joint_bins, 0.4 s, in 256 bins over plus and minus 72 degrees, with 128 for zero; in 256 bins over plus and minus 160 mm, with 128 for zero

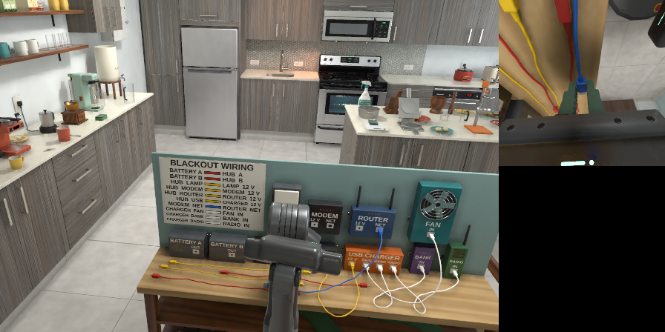R joints 3 15 101 32 70 -108, 403 37 52, -2 50 -87, -100 -4 0, 14. Torso joints 313. Base. Camera -682 6 983, 91 10 -40, 12 -99 2

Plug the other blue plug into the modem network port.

138 120 123 128 129 154 0 128 128 128 128
